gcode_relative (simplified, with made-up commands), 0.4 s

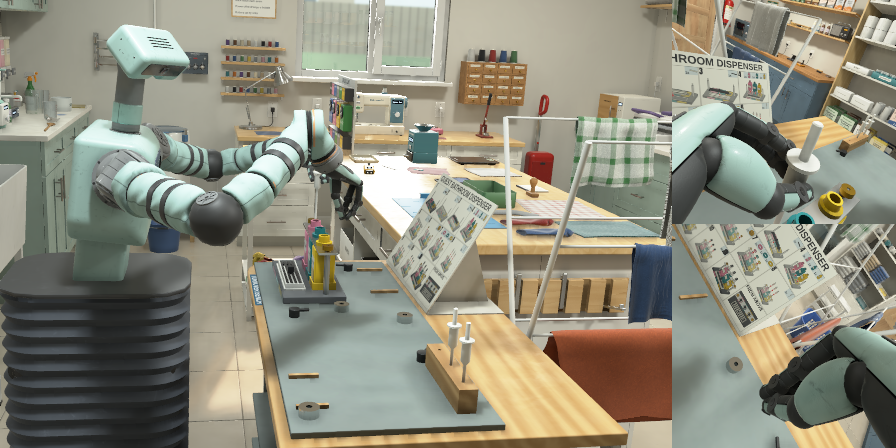R 496 -262 273, 0 0 -100, 94 34 0, 0, tips 12 34 104, 20 40 105, 5 41 105. L 502 141 271, -29 -85 -43, -94 35 -6, 12, tips 13 -23 104, 20 -48 105, 6 -47 105. Base. Camera 209 -1785 631, 17 96 -24, 99 -16 5

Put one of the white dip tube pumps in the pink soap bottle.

T2 G91 G1 X0.1 Y0.3 Z-42.1 A-0.2 B-0.5 C0.1 S0.0
